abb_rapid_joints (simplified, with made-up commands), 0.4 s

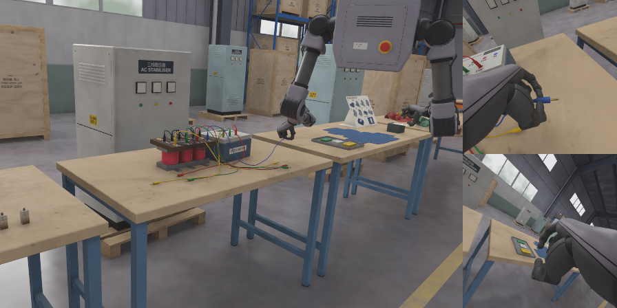R joints -3 13 113 63 -51 -45, 510 -172 284, 42 43 -80, 61 51 60, 10, tips 15 29 108, 22 64 110, 5 43 75, -11 40 66, -27 38 59. L joints -21 10 100 -27 -60 101, 352 405 120, 33 -11 -94, -20 -98 5, 1, tips 15 -34 108, 22 -55 109, 5 -45 62, -12 -43 55, -28 -40 51. Torso joints 710. Base. Camera -1607 -156 552, 88 40 -26, 43 -90 7
T_ROB_R: MoveAbsJ [-2.7,13.2,112.5,62.9,-51.0,-44.7], v10, fine, tool0;
T_ROB_R: g_MoveTo 10.1;
T_ROB_R: Set_thumb [15.5,28.6,108.4];
T_ROB_R: Set_index [22.4,64.2,109.6];
T_ROB_R: Set_middle [5.0,43.1,74.6];
T_ROB_R: Set_ring [-11.3,40.1,66.1];
T_ROB_R: Set_little [-27.1,37.7,59.2];
T_ROB_L: MoveAbsJ [-20.7,9.7,99.8,-27.2,-59.6,100.9], v10, fine, tool0;
T_ROB_L: g_MoveTo 0.6;
T_ROB_L: Set_thumb [14.8,-34.4,107.9];
T_ROB_L: Set_index [21.6,-54.9,109.0];
T_ROB_L: Set_middle [5.0,-45.0,62.3];
T_ROB_L: Set_ring [-11.8,-42.6,55.4];
T_ROB_L: Set_little [-27.7,-40.0,50.6];
Set_torso [710.4];
Set_base [0.0,0.0,0.0];

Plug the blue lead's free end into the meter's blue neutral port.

T_ROB_R: MoveAbsJ [-2.7,13.2,112.6,62.8,-51.0,-44.7], v10, fine, tool0;
T_ROB_R: g_MoveTo 9.9;
T_ROB_R: Set_thumb [15.7,28.4,108.4];
T_ROB_R: Set_index [21.8,64.3,109.8];
T_ROB_R: Set_middle [5.0,43.0,75.1];
T_ROB_R: Set_ring [-11.2,39.8,66.6];
T_ROB_R: Set_little [-27.3,37.6,59.2];
T_ROB_L: MoveAbsJ [-17.6,20.4,106.4,-21.8,-81.1,85.8], v300, fine, tool0;
T_ROB_L: g_MoveTo 0.0;
T_ROB_L: Set_thumb [17.5,-47.5,101.8];
T_ROB_L: Set_index [20.6,-42.9,101.8];
T_ROB_L: Set_middle [5.0,-45.0,62.2];
T_ROB_L: Set_ring [-11.5,-41.8,56.1];
T_ROB_L: Set_little [-27.5,-40.0,50.6];
Set_base [0.0,0.2,0.0];
